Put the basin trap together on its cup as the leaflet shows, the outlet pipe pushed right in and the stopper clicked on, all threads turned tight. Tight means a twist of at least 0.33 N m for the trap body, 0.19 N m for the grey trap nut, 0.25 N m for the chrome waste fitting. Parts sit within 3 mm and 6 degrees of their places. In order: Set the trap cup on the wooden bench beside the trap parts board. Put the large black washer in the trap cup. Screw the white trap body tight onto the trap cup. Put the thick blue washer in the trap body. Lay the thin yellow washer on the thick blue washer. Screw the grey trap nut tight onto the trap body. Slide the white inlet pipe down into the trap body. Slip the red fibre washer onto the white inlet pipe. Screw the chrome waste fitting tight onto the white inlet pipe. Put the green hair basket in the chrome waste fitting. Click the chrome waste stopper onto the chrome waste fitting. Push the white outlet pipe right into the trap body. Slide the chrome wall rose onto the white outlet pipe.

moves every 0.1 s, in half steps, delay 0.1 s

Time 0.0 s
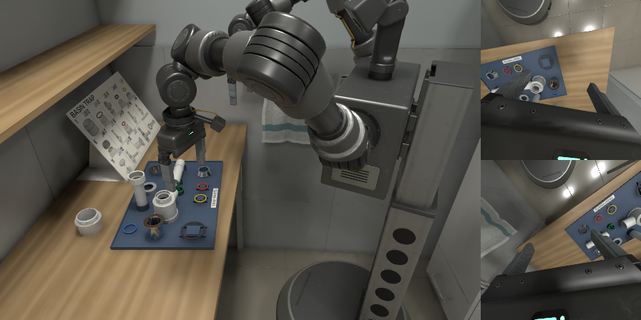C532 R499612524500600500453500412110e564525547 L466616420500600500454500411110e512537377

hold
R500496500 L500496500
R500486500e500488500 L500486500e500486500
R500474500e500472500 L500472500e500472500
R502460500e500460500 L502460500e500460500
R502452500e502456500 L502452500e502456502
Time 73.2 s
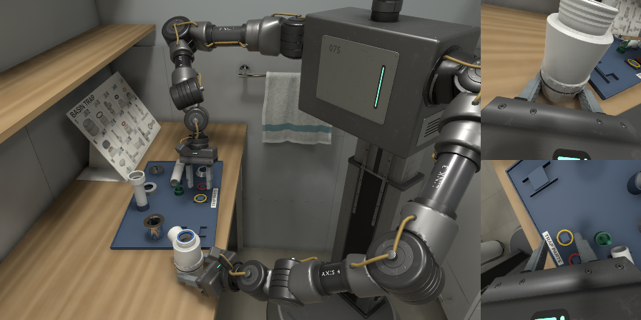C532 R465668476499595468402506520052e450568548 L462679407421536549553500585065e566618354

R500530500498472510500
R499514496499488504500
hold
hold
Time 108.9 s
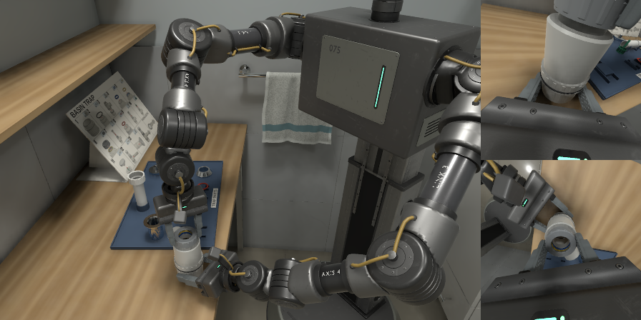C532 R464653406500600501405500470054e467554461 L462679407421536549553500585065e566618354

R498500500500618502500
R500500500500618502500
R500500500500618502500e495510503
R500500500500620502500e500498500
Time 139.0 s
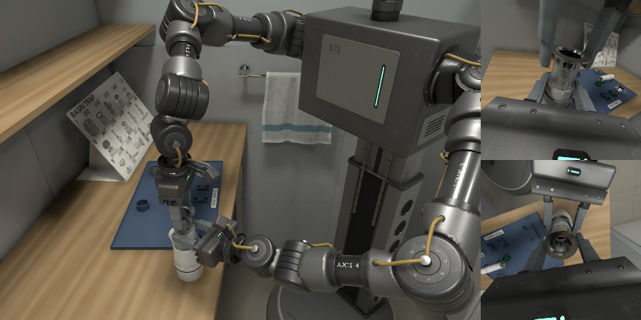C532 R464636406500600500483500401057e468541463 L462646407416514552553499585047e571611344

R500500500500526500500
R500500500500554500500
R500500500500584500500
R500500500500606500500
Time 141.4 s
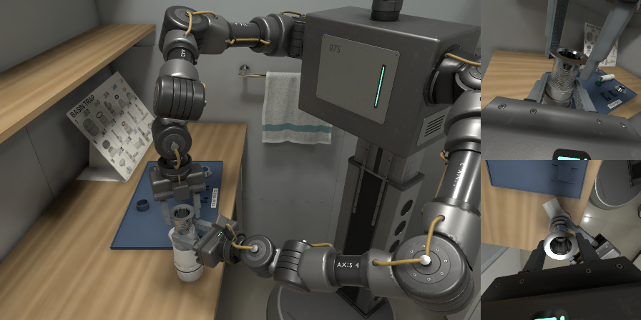C532 R464637406500600500597500523057e466547464 L461646407416514552553499585047e571610344

R500500502500618500500
R500500500500614500500e498512500
R500500500500598500500e500502500
R500500500500576500500
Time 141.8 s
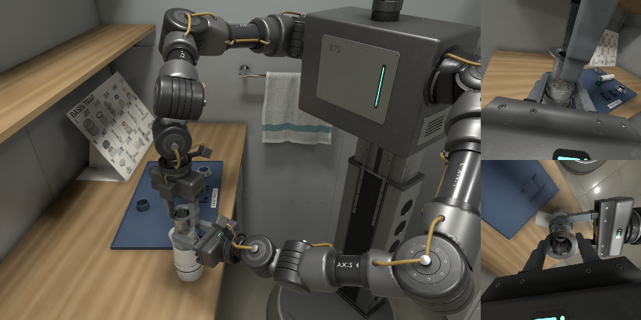C532 R464637406500600500583500444057e465548464 L462646407416514552553499585047e571611344

R500500500500544500500
hold
hold
hold
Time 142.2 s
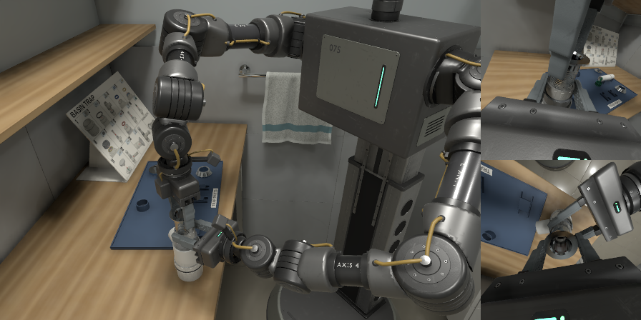C532 R464637406500600500558500419057e465549464 L461646407416514552553499585047e571611344

R502500500500500498510
hold
hold
hold
R500500500500484500500
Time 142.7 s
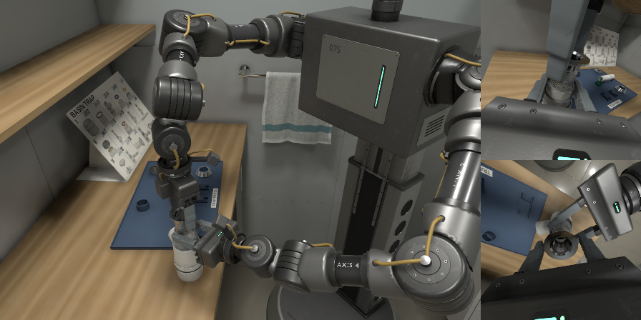C532 R464637406500600500558500419067e465549464 L462646407416514552553499585047e571611344

R500500500500456500500e504484499
R500498500500424500500
R500498500500396500500
R500500500500380500500e511472496
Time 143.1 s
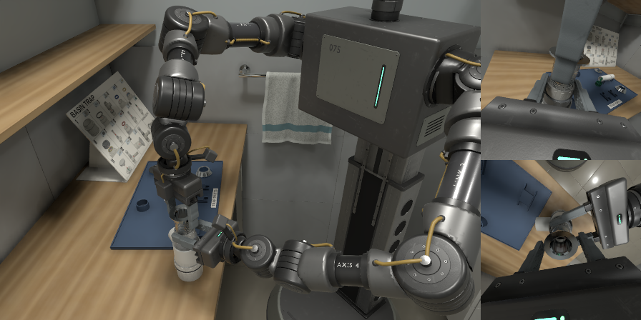C532 R464637406500600500579500439067e466546464 L462646407416514552553499585047e571611344

R500500500500374500500
R500500500500374500500
R500500500500376500500e516470493
R498500500500374500500e511478496
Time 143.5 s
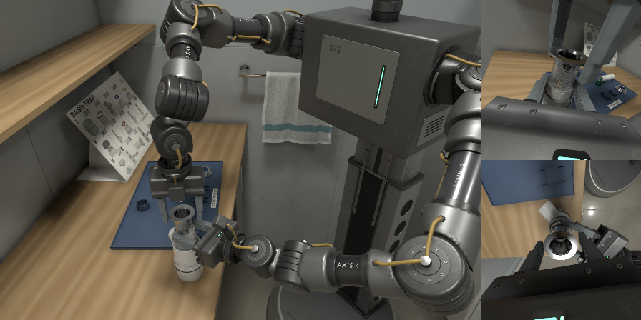C532 R464637406500600500598500520067e468541463 L462646407416514552553499585047e571611344

R500498500500372500500e504490499
R500500500500372500500e500498500
R500500500500374500500e500498502
R500500500500374500500e498502502
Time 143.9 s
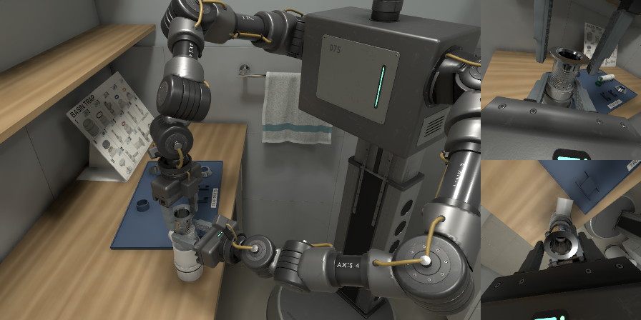C532 R464637406500600500546500589067e470538462 L462646407416514552553499585047e571611344

R502500500500374500500e498502502
R500500500500374500500e500498502
R500500500500374500500e502496500
R500500500500374500500e502498498
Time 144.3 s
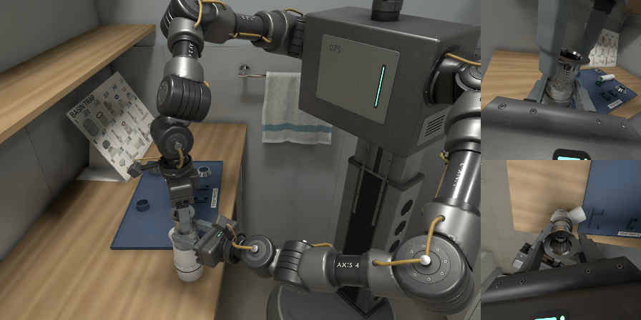C532 R464637406500600500460500592067e470538462 L461646407416514552553499585047e571611344

R500500500500374500500e498502502
R500500500500374500500e500500500
R500500500500374500500e502496498
R500500500500384500500e500500500
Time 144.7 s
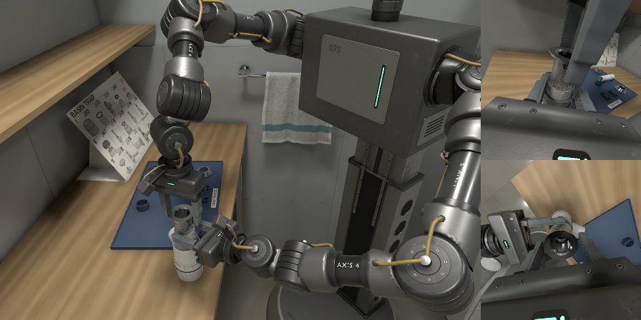C532 R464637406500600500404500527067e470538462 L461646407416514552553499585047e571611344

R500500500500406500500
R500500502500436500500e500500498
R500498500500468500500
hold
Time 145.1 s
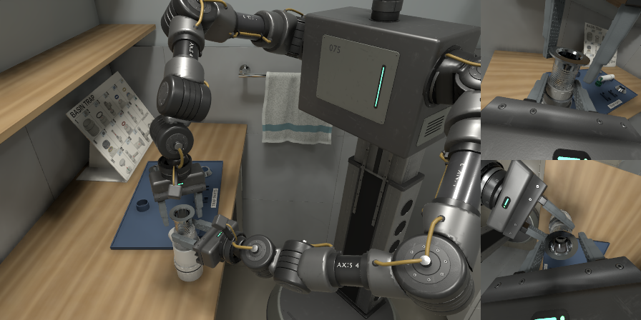C532 R464637406500600500408500461067e470537462 L461646407416514552553499585047e571611344

R500500500
hold
R500500500502500500460
R500500500502500500460
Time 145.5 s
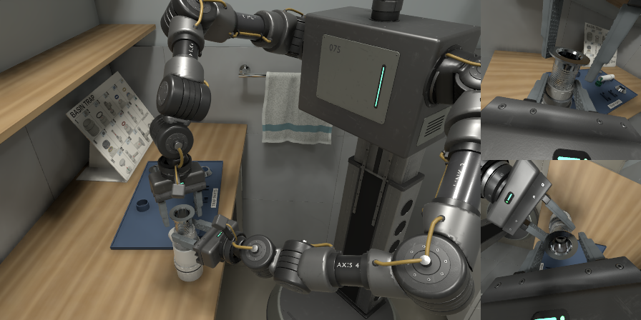C532 R464637406500600500410500457067e470537462 L461646407416514552553499585047e571611344

R500500500500500500460
R500500500500500500460
R500500502500504500490
R500500500500526500490
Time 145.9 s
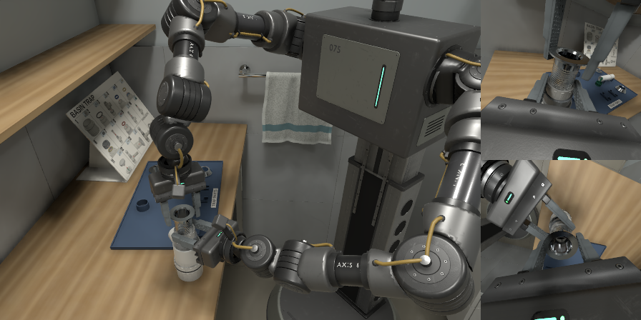C532 R464637406500600501410500457057e470537462 L461646407416514552553499585047e571611344

R500500500500552500490
R500500500500582500500
R500500500500604500500
R500500500500614500500
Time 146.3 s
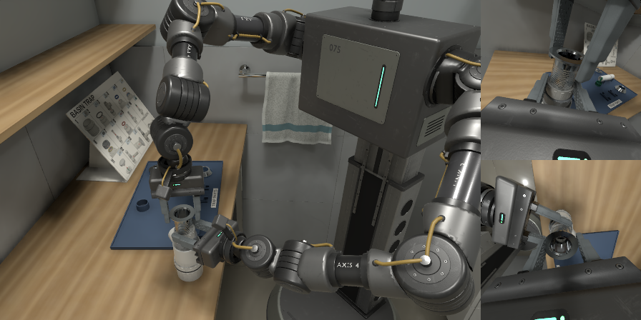C532 R464637406500600500400500499057e469540462 L462646407416514552553499585047e571611344

R500500500500618500500
R500500500500620500500
R500500500500620500500e491520506
R500500502500618500500e495508505
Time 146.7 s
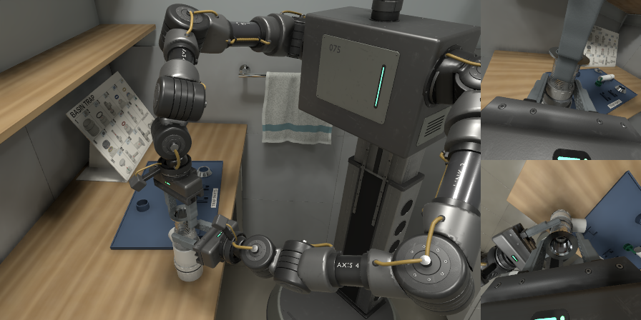C532 R464637406500600500432500573057e466546463 L462646407416514552553499585047e571610344

R500500500500618500500e500498502
R500500500500620500500e500500500
R500500500500618500500e500502498
R500500500500618500500e500502498
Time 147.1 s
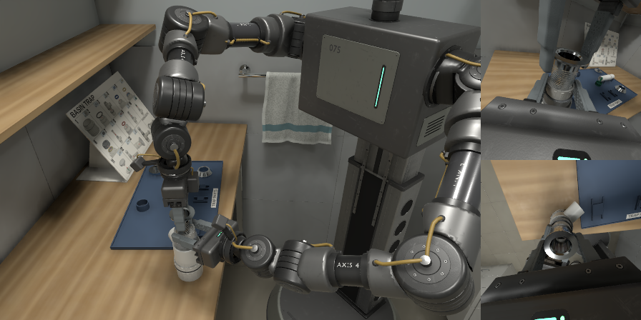C532 R464637406500600500508500600057e466547464 L461646407416514552553499585047e571611344

R500500500500620500500e500500500
R500500500500618500500e503498496
R500500500500618500500e500504498
R500500500500620500500e500502500
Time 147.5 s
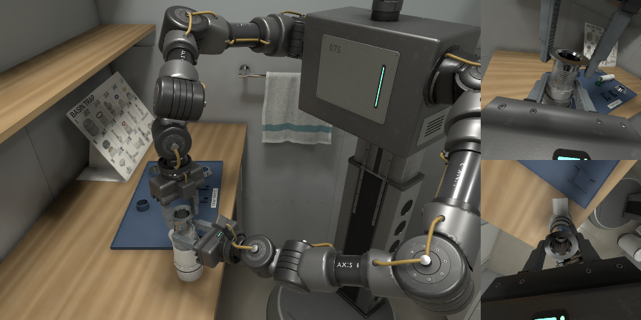C532 R464637406500600500579500561057e466547464 L461646407416514552553499585047e571611344

R500500500500620500500e500504498
R500500500500620498500e500500500
R500500500500620498500e503498496
R500500500500618500500e500502500
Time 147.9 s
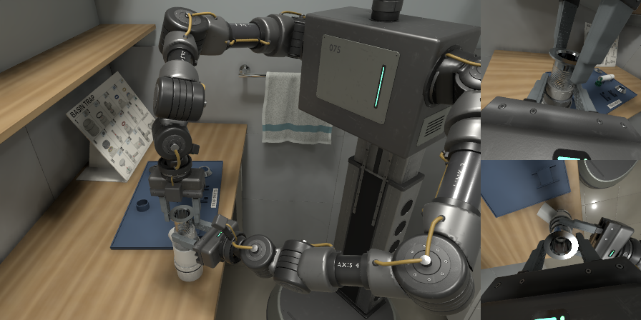C532 R464637406500600500598500481057e466548464 L461646407416514552553499585047e571610344

R502500500500614500500
R500500500500598500500
R500500500498572498500
R500500500498542500500
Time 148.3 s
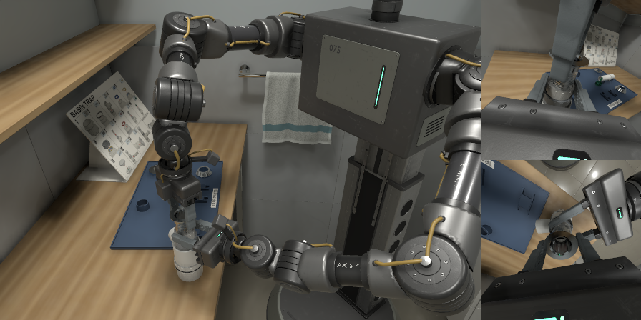C532 R464637406499600501565501424057e465550464 L462646407416514552553499585047e571611344

hold
R500500500500502500500
hold
hold
R500500500500500500510
